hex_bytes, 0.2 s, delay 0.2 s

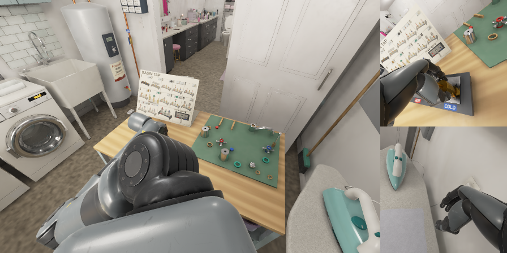R 519 441 -205, 0 100 0, 92 0 40, 34, tips 17 21 123, 26 72 125, 6 72 125, -15 72 121. L -149 583 540, -1 100 0, -32 0 -95, 27, tips 16 -26 123, 26 -69 124, 6 -71 125, -13 -42 57. Base. Head 77 43. Camera 1550, 0 68 74, 100 0 0

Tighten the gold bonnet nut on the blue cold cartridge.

800800800800800800A3E80080080080080080080080080080080080080B7FE80180E80ACE2DEF800800800800800800800800800800800800800800800800800
